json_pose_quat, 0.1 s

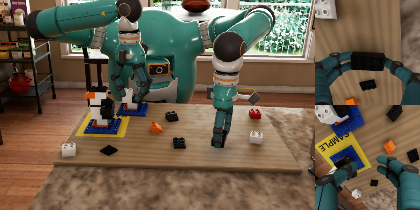R 492 -70 119, 1 0 -100, 49 87 1, 37, tips 0 -28 145, 12 26 146, -12 27 146. L 628 164 50, 0 -1 -100, 94 -35 0, 57, tips 0 38 140, 12 -36 139, -12 -36 139. Base. Camera 1361 -25 438, -93 3 -38, 3 100 1
{"right": {"position": [0.492, -0.070, 0.119], "rotation": [0.003, 0.254, 0.967, 0.002], "gripper": 0.037, "thumb": [0.000, -0.028, 0.145], "index": [0.012, 0.026, 0.146], "middle": [-0.012, 0.027, 0.146]}, "left": {"position": [0.628, 0.164, 0.050], "rotation": [0.001, 0.822, 0.569, -0.003], "gripper": 0.057, "thumb": [0.000, 0.038, 0.140], "index": [0.012, -0.036, 0.139], "middle": [-0.012, -0.036, 0.139]}, "base": [0.000, 0.000, 0.000]}

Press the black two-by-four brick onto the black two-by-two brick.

{"right": {"position": [0.520, -0.077, 0.118], "rotation": [0.005, 0.090, 0.996, 0.002]}, "left": {"position": [0.582, 0.124, 0.060], "rotation": [-0.002, 0.811, 0.585, -0.009], "gripper": 0.043, "thumb": [0.000, 0.016, 0.133], "index": [0.012, -0.019, 0.135], "middle": [-0.012, -0.019, 0.135]}}
